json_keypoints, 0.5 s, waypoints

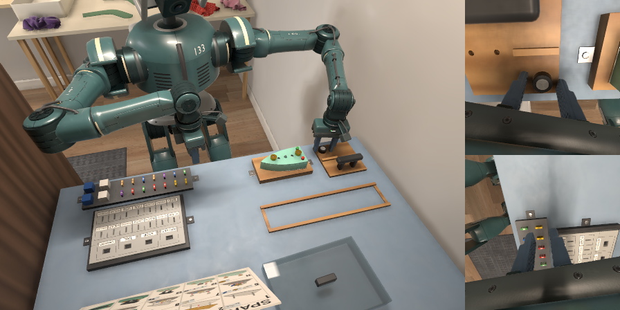R 359 -42 152, -1 -1 -100, 100 0 -1, 23. L 375 424 27, 0 0 -100, -38 -92 0, 44. Base. Camera 893 -123 743, -63 24 -74, 35 94 0
{"right": {"points": [360.3, -40.9, 271.7, 338.1, -41.6, 151.8, 380.8, -41.6, 151.6]}, "left": {"points": [375.1, 424.4, 147.1, 363.0, 394.4, 27.1, 387.7, 453.8, 27.0]}, "base": [0.0, 0.0, 0.000]}

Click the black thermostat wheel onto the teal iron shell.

{"right": {"points": [360.2, -41.0, 271.7, 338.1, -41.6, 151.8, 380.8, -41.6, 151.5]}, "left": {"points": [374.3, 424.2, 144.4, 370.1, 412.8, 24.3, 379.7, 435.9, 24.4]}, "base": [0.1, 0.1, 0.000]}
